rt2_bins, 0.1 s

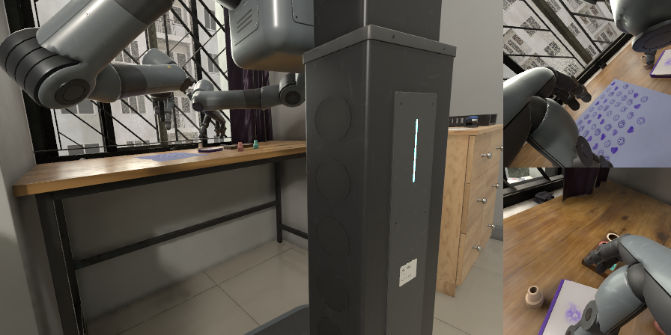R 700 -13 835, 36 16 -92, 38 -93 -2, 96, tips 17 -12 122, 29 104 124, 6 105 125, -13 40 67. L 555 200 895, 31 -3 -95, -94 11 -31, 80, tips 17 2 123, 28 -95 125, 6 -95 124, -13 -41 67. Base. Camera -351 365 854, 86 -48 -16, -49 -87 -5

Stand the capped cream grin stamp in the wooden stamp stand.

0 130 128 129 121 127 140 49 128 130 128 128 127 128 128 127 128 128 128 128 128 128 128 128 128 128 41 128 128 128 128 128 128 128 128 128 128 128 128 128 128 128
